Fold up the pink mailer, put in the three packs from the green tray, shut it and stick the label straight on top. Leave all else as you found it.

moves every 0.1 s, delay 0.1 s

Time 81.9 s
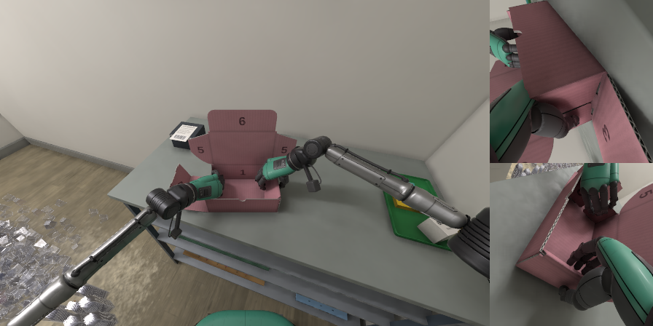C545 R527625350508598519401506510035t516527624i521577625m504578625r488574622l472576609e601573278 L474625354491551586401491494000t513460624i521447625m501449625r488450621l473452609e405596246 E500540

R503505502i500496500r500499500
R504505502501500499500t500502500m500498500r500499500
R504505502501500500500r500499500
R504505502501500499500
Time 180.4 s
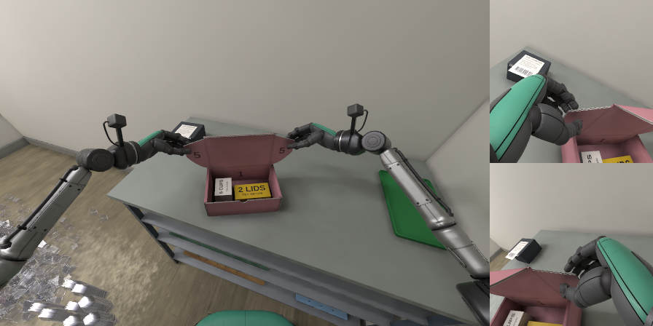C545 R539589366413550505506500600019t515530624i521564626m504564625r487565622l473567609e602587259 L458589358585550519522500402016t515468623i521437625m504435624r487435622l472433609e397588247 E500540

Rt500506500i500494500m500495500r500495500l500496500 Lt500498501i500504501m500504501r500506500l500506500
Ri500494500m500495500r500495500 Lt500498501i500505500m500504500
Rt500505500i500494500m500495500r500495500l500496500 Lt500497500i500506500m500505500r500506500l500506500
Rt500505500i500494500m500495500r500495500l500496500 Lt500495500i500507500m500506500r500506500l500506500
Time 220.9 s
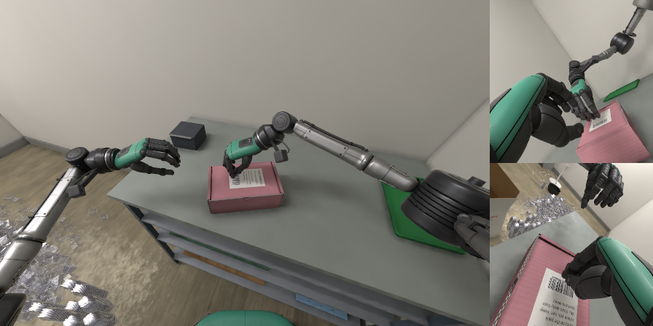C545 R498603348482598501402482504000t514547621i521554626m504552623r487557622l472559609e589565290 L451591339581559508442581494032t515476624i521429625m504429625r488429621l473427610e402590255 E500540

R556484498500513501500t500478503i501514501m500512502r500509500l500509500
R558486499500514501500t500487501i500509500m500509501r500505499l500506500
R557487499500514501500l500504500e541486470
R556487500500514500500
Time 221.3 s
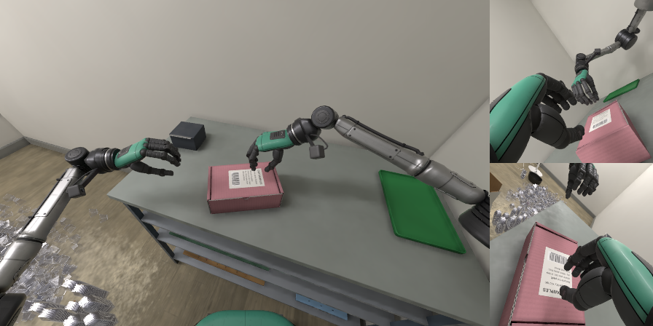C545 R518598348481598505404481521024t514526624i522567626m504565625r487566622l472568609e602563282 L451591339581559508442581494035t515478624i521428625m504428625r488428621l473426609e402590256 E500540

R556486500499514500500t501500501i499500500
R556486500499514501500
R557486499500513501500i499499500
R553487499500512501500t500501500
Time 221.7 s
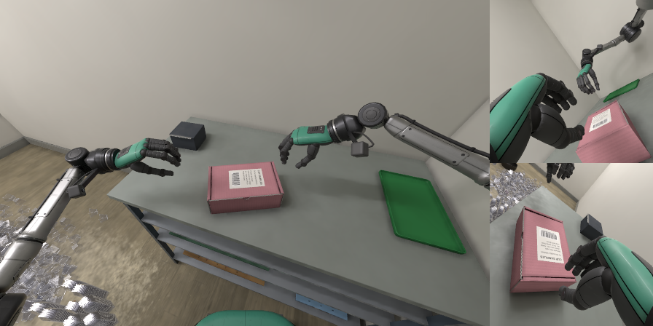C545 R543592348481598509411479541026t515526625i521567626m504567625r487567621l473569609e619556265 L451591339581559508442581494035t515478624i521428625m504428625r488428621l473426609e402590255 E500540

R534492500500508500500
R513497500
hold
hold
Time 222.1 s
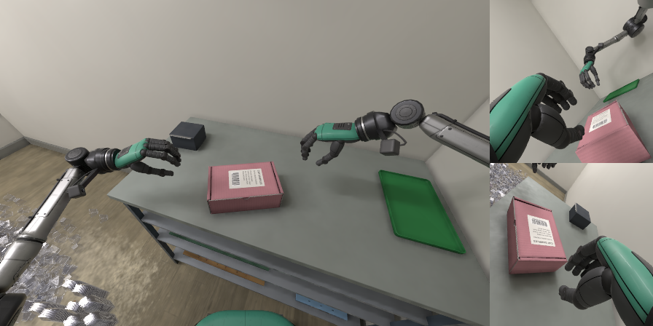C545 R552590347482598510414479547025t515527624i521567626m504567625r487567621l473569609e622553260 L451591339581559508442581494035t515478624i521428625m504428625r488428621l473426609e402590256 E500540

R500500500
hold
L501499499
hold
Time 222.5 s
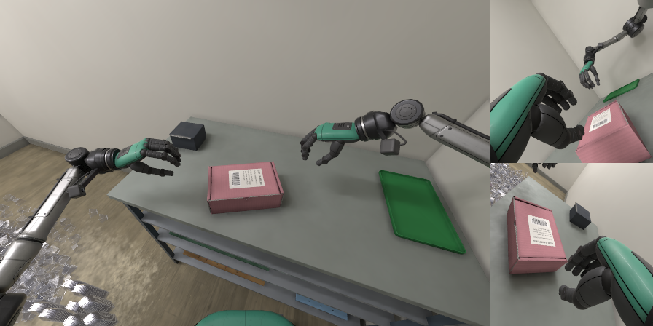C545 R552590347482598510414479547025t515527624i521567626m504567625r487567621l473569609e622553260 L451591339581559508442581494035t515478624i521428625m504428625r488428621l473426609e402590255 E500540

L500500499
hold
hold
hold
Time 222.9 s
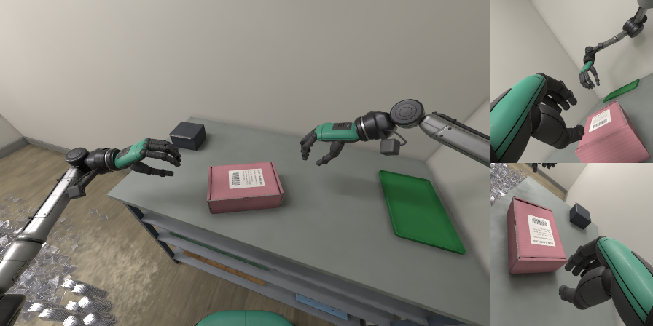C545 R552590347482598510414479547025t515527624i521567626m504567625r487567621l473569609e622553260 L451591339581559508442581494035t515478624i521428625m504428625r488428621l473426609e402590255 E500540

hold
hold
hold
hold
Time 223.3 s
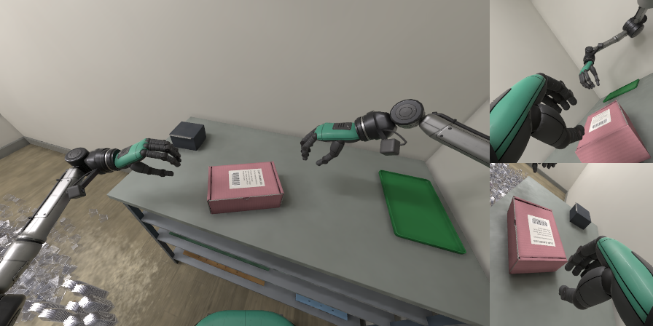C545 R552590347482598510414479547025t515527624i521567626m504567625r487567621l473569609e622553260 L451591339581559508442581494035t515478624i521428625m504428625r488428621l473426609e402590255 E500540

hold
hold
hold
hold
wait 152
done
